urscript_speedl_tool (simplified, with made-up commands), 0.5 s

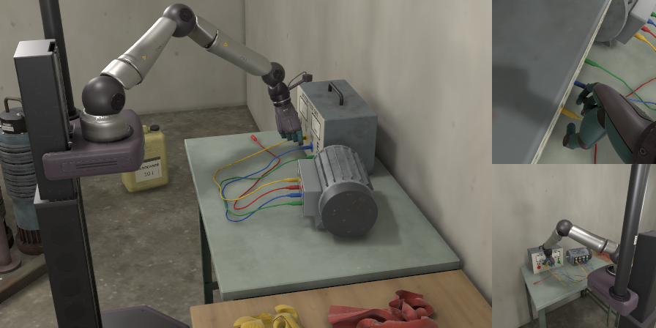R 157 941 1983, 24 85 48, 19 44 -88, 25, tips 16 20 107, 16 75 107, 6 44 69, -10 41 61, -22 40 55. Base. Camera 1010, -1 46 89, 100 2 0

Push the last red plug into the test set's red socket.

speedl(in_tool([-0.066, -0.048, -0.027, 0.12, -0.15, -0.70]), a=5)
rq_move(194)
set_thumb([0.000, 0.002, 0.000])
set_index([0.000, -0.002, 0.001])
set_middle([0.000, 0.000, 0.005])
set_ring([0.000, 0.000, 0.007])
set_little([0.000, -0.001, 0.006])
set_base([0.000, 0.000, 0.000])
